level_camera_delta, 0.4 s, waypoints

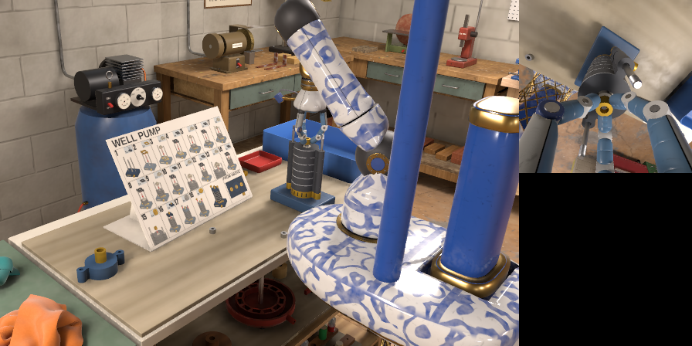R 162 512 1446, 1 100 0, 66 0 75, 14, tips 0 -16 146, 13 7 146, -14 7 146. Base. Camera 737, 2 40 92, 100 -4 0

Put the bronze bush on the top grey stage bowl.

R500506500500500500505t500497500i503501500m497502500 B500500500
